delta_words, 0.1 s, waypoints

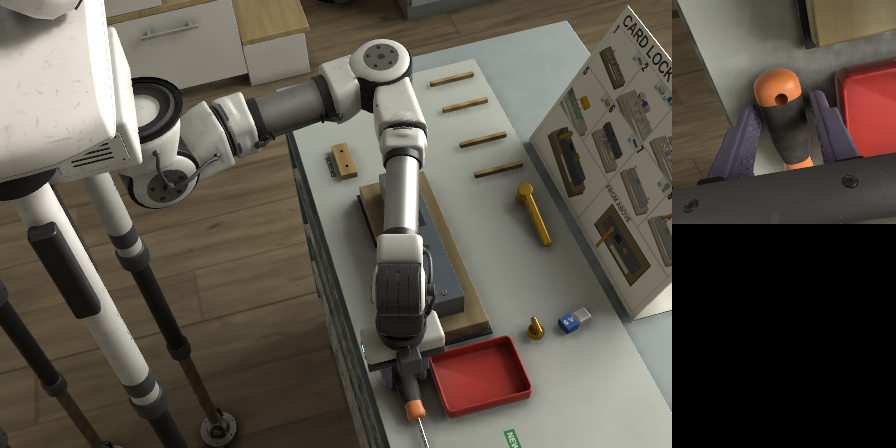R -8 1128 634, -1 100 1, 97 0 23, 41. Base. Camera 2013, -7 77 64, 100 10 0

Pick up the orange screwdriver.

R down 6 tipaway 0 B500500500
